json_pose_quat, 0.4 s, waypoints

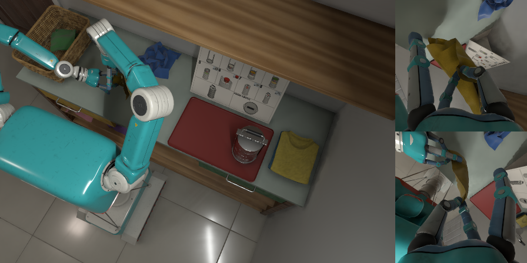R 385 -67 366, 1 0 -100, 2 -100 0, 0, tips 0 -6 125, 76 0 122, 0 1 126, -83 0 119. L 403 19 175, 35 -75 -56, 86 49 -11, 0, tips 0 6 123, 84 0 118, 0 -6 123, -75 0 122. Base. Camera -44 -583 1330, 31 14 -94, 40 -92 0
{"right": {"position": [0.385, -0.067, 0.366], "rotation": [0.000, -1.000, -0.010, -0.006], "gripper": 0.000, "thumb": [0.000, -0.006, 0.125], "index": [0.076, 0.000, 0.122], "middle": [0.000, 0.001, 0.126], "ring": [-0.083, 0.000, 0.119]}, "left": {"position": [0.403, 0.019, 0.175], "rotation": [0.379, 0.422, 0.776, -0.277], "gripper": 0.000, "thumb": [0.000, 0.006, 0.123], "index": [0.084, 0.000, 0.118], "middle": [0.000, -0.006, 0.123], "ring": [-0.075, 0.000, 0.122]}, "base": [0.000, 0.000, 0.000]}

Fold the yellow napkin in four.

{"right": {"position": [0.381, -0.072, 0.361], "rotation": [0.001, -0.996, -0.091, -0.005], "thumb": [0.000, 0.026, 0.099], "middle": [0.000, -0.041, 0.086], "ring": [-0.085, 0.000, 0.117]}, "left": {"position": [0.399, 0.031, 0.183], "rotation": [0.350, 0.467, 0.769, -0.262], "thumb": [0.000, -0.021, 0.102], "index": [0.085, 0.000, 0.117], "middle": [0.000, 0.029, 0.090], "ring": [-0.076, 0.000, 0.122]}}
